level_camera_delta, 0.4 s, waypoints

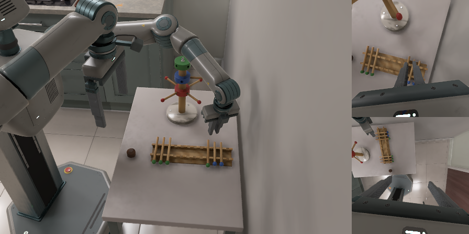R -170 600 673, 0 100 0, -30 0 -95, 128. L 149 967 933, -8 97 23, 95 1 31, 16. Base. Camera 1082, 0 69 72, 100 0 0

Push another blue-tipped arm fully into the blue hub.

R500500500 L509559458500544499500
